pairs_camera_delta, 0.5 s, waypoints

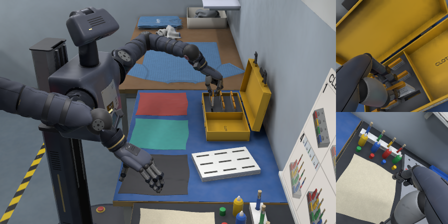R -79 201 1164, 1 88 48, 97 11 -22, 96, tips 15 -12 123, 21 106 124, 4 106 125, -13 107 122, -28 104 102. L 211 -88 1856, 2 88 48, -100 2 1, 2, tips 14 -37 125, 24 -54 126, 6 -56 125, -10 -43 56, -22 -42 51. Base. Camera 946, -1 -88 -48

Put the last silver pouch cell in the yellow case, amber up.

R: position x=+1 y=+1 z=+0 | L: position x=+0 y=+24 z=+16 rotation rx=+0.5 ry=-0.4 rz=-0.2 grip=-2 thumb thumb_x=+2 thumb_y=-14 thumb_z=-4 index index_x=-2 index_y=+8 index_z=-3 middle middle_x=+0 middle_y=+5 middle_z=-3 ring ring_x=+0 ring_y=+1 ring_z=+0 little little_x=+0 little_y=+0 little_z=+0 | base forward=+0 left=+0 turn_left=+0.0
